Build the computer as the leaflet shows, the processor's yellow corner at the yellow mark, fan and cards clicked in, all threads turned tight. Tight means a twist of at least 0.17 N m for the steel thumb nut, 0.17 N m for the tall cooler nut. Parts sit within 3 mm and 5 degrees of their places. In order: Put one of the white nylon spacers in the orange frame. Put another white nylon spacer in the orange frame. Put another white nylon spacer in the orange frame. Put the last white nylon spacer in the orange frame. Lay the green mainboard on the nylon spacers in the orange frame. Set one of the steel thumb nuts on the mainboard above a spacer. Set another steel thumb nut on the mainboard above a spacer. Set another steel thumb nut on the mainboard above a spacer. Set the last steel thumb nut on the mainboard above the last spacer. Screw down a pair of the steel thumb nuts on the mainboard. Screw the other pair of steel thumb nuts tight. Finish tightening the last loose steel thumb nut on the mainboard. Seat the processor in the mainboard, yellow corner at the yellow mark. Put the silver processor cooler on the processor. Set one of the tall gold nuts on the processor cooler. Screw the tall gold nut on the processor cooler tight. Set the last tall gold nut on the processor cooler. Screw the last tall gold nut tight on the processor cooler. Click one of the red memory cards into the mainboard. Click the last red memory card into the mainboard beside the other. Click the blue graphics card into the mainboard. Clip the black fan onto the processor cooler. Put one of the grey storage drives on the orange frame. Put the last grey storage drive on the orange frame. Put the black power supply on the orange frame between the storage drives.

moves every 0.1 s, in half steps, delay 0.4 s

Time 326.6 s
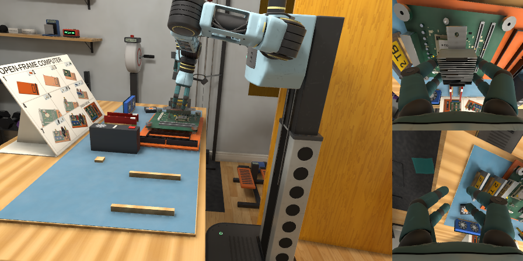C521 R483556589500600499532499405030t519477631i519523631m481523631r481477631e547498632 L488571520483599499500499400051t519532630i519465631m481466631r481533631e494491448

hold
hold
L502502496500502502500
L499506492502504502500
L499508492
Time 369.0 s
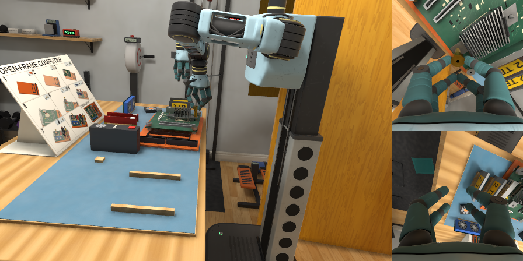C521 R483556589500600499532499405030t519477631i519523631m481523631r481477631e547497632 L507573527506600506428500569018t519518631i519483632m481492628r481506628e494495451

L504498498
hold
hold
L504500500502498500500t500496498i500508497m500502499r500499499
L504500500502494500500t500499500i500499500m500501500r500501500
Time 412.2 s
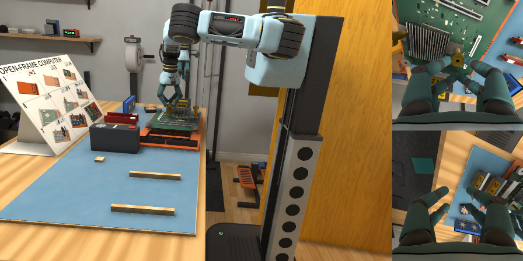C521 R483556589500600499532499405030t519477631i519523631m481523631r481477631e547497632 L475573530499600508401500486018t519517630i519483631m481493627r481507627e494496454

Lt500503500i500497500m500496500r500504500
hold
L502500498i500499500
Lm500494501r500506501
Lm500492502r500508502
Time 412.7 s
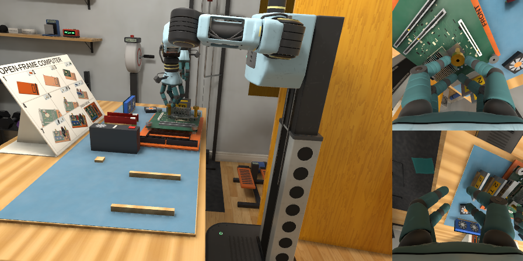C521 R483556589500600499532499405030t519477631i519523631m481523631r481477631e547497632 L479573529506600506425500566021t519519631i519481631m481492628r481508627e494499453

Lm500492503r500508503
L502498498500496500500i500499500m500494502r500506502
L498500500502472500500r500504501
L494500504502440502500m500497501r500503501
L490500505502400502500e500490502
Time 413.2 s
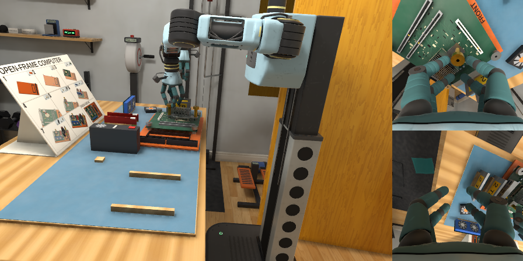C521 R483556589500600499532499405030t519477631i519523631m481523631r481477631e547497632 L480573529506600506431500573026t519521631i519479631m481485628r481514628e494499453

L486500505500372500500e501488508
L482498501500356500500e501486508
L480498499500350500500e502484506
L479498493502346500500e502480506
L481500489502346500500e503482508
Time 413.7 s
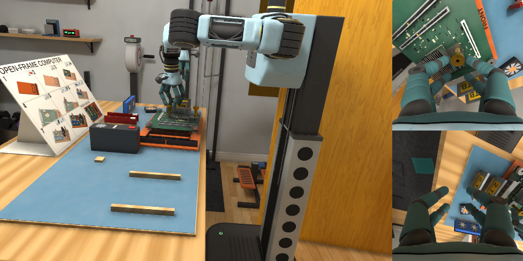C521 R483556589500600499532499405030t519477631i519523631m481523631r481477631e547497632 L478573529504600508414499551027t519521631i519478631m481479631r481521631e494499453

L485498485502346500500e503482508
L489498481500346500500e503484510
L492498478500344500500e503486510
L494498476500344500500e503488510
L500500476502346500500e503486510
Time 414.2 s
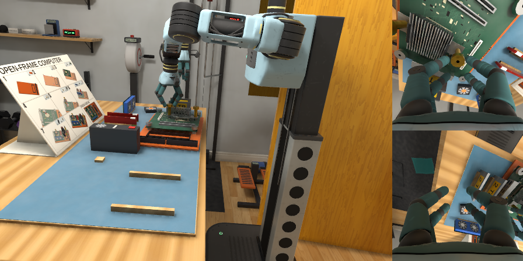C521 R483556589500600499532499405030t519477631i519523631m481523631r481477631e547497632 L474573529495600508414500449027t519521631i519478631m481478631r481521631e494495454

L506498476502346500500e503486510
L512498477502346500500e503486512
L515498479500346500500e503492510
L519498483500346500500e503492510
L521498487500346500500e503492510
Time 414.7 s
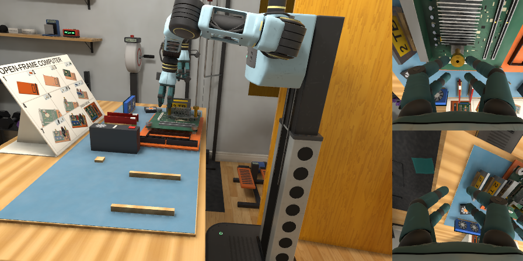C521 R483556589500600499532499405030t519477631i519523631m481523631r481477631e547497632 L472573525491600499508500400027t519521631i519478631m481478631r481521631e495491455

L524500492500344500500e503492512
L524500496500344500500e503492512
L524498502502346500500e503492508
L522498506502350500500t500496500i500504500m500505500r500495500e505486508
L521498507502366500500
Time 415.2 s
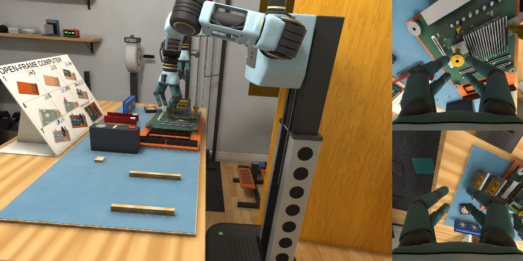C521 R483556589500600499532499405030t519477631i519523631m481523631r481477631e547497632 L475573521496600492593501462027t519521631i519478631m481478631r481521631e495489457

L515498507500394498500t500496500i500504500m500505500
L506498502500458498500t500501500i500499500m500505500r500496500
L500500496500524500500t500498500i500505499m500504499r500496499
L491500491500586500500t500494498i500510497m500508497r500492497e498510498
L487498487500624502500t500492497i500514495m500510495r500489495e498508496
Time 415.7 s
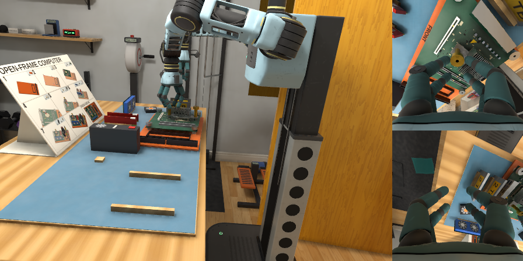C521 R483556589500600499532499405030t519477631i519523631m481523631r481477631e547497632 L479573522504600493582500557024t519520631i519479631m481480631r481520631e496486458

L481498489500644500500e498510496
L479498493500652500500t500491497i500514495m500507497e496516496
L480498499500654500500m500504499r500497499e496516498
L480498503500654502500i500513496e498510494
L483498509500654502500e498510496
